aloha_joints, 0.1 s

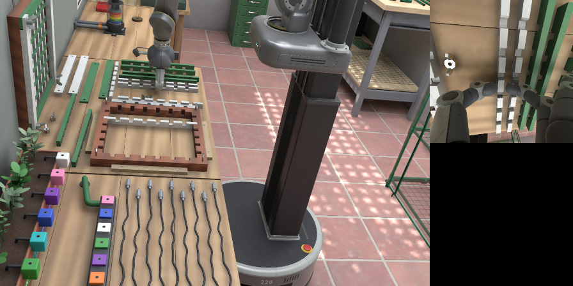R joints 6 50 -12 122 8 7 65, 459 -156 799, 0 -14 -99, 0 -99 14, 14, tips 0 -20 158, 30 123 159, 0 17 160, -30 122 160. Torso joints 849. Base. Camera 512 1468 1600, -16 -83 -54, -99 10 13
[0.098, 0.878, -0.201, 2.131, 0.145, 0.130, 1.137, 0.09, 0.000, -0.020, 0.158, 0.030, 0.123, 0.159, 0.000, 0.017, 0.160, -0.030, 0.122, 0.160, 0.849, 0.000, 0.000, 0.000]

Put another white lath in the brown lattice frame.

[0.099, 0.878, -0.200, 2.132, 0.145, 0.128, 1.136, 0.06, 0.000, -0.016, 0.158, 0.030, 0.125, 0.156, 0.000, 0.013, 0.160, -0.030, 0.125, 0.157, 0.849, 0.000, 0.000, 0.000]
